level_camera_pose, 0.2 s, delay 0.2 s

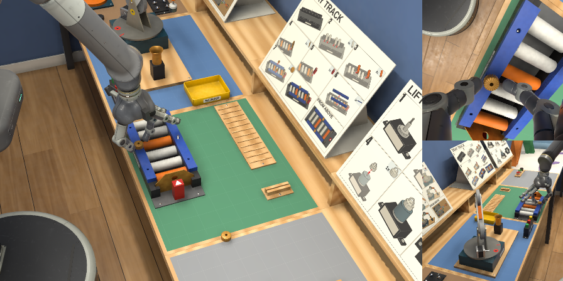R -190 1160 1241, 5 100 5, 70 -7 71, 32, tips 0 -29 176, 30 122 159, 0 26 178, -30 122 159. Base. Camera 1238, 1 68 73, 100 -1 0
R453790560505600505570493571032t500500500i500500500m500500500r500500500 B500500500

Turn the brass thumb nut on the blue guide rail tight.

R452790560500600507495493600031i500504496r500504497
